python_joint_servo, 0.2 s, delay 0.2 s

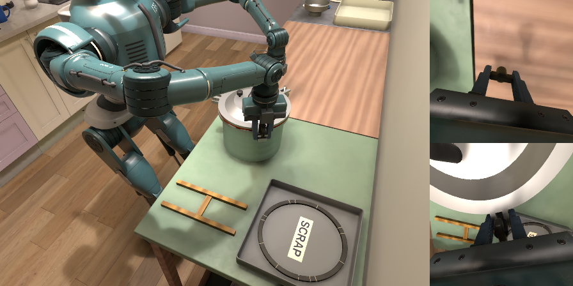R joints 98 15 -106 81 -80 78 124, 503 -40 920, 1 0 -100, 87 50 0, 29. L joints 85 65 -105 105 83 -73 36, 425 330 831, -1 1 -100, 10 99 1, 38. Torso joints 377. Base. Camera 671 -633 1486, -34 63 -70, 90 44 -5
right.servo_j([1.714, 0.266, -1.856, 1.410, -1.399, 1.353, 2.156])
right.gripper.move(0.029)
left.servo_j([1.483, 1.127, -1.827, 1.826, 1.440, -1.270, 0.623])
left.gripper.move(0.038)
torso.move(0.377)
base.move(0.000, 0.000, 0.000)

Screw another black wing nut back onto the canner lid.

right.servo_j([1.719, 0.265, -1.853, 1.407, -1.394, 1.360, 2.153])
right.gripper.move(0.000)
left.servo_j([1.709, 1.165, -1.781, 1.886, 1.599, -1.489, 0.629])
left.gripper.move(0.029)
torso.move(0.374)
